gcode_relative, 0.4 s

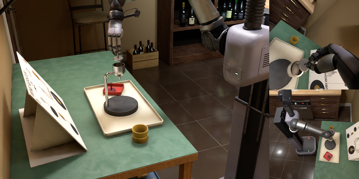R 484 -267 272, 1 0 -100, 57 82 1, 7, tips 13 30 104, 18 49 105, 4 48 106, -10 44 102. Base. Camera 978 755 666, -43 -78 -45, -87 49 -3

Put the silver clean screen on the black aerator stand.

G91 G1 X-0.3 Y-1.2 Z-8.5 A-0.4 B0.0 C1.2 S0.0
